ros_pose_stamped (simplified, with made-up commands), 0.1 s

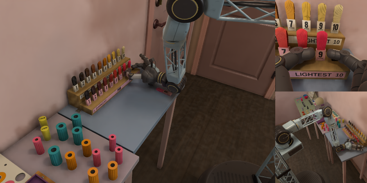R 790 -293 860, 93 -37 -6, -37 -93 2, 23, tips 0 -25 158, 30 113 166, 0 22 161, -30 112 167. Camera 582 703 1464, 13 -79 -60, -98 -19 5
pose: {position: {x: 0.7900, y: -0.2928, z: 0.8604}, orientation: {x: 0.718, y: -0.128, z: 0.671, w: 0.135}}
gripper: {position: 0.0235}
thumb: {thumb_x: 0.0000, thumb_y: -0.0247, thumb_z: 0.1580}
index: {index_x: 0.0303, index_y: 0.1135, index_z: 0.1661}
middle: {middle_x: 0.0000, middle_y: 0.0221, middle_z: 0.1605}
ring: {ring_x: -0.0303, ring_y: 0.1120, ring_z: 0.1668}

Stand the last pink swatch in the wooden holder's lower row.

pose: {position: {x: 0.7827, y: -0.2898, z: 0.8610}, orientation: {x: 0.724, y: -0.129, z: 0.664, w: 0.134}}
gripper: {position: 0.0246}
thumb: {thumb_x: 0.0000, thumb_y: -0.0258, thumb_z: 0.1580}
index: {index_x: 0.0303, index_y: 0.1227, index_z: 0.1587}
middle: {middle_x: 0.0000, middle_y: 0.0226, middle_z: 0.1605}
ring: {ring_x: -0.0303, ring_y: 0.1240, ring_z: 0.1577}
